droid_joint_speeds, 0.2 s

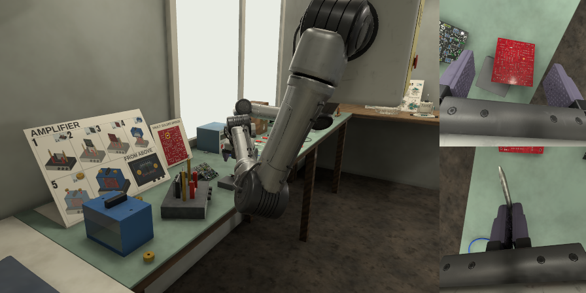R joints 27 29 -39 95 64 -101 103, 438 -164 844, -30 30 -91, 86 49 -12, 5. L joints 14 13 -47 111 27 -78 155, 389 -34 851, 23 -50 -84, -96 -24 -12, 94. Torso joints 406. Base. Camera -113 850 1209, 53 -79 -29, -83 -56 0

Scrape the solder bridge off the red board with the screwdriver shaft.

[0.04, 0.04, 0.20, -0.22, 0.55, 0.11, 0.68, 1.00, -0.09, -0.23, 0.09, -0.09, -0.15, -0.08, -0.13, 0.00, -0.001, 0.000, 0.000, 0.00]
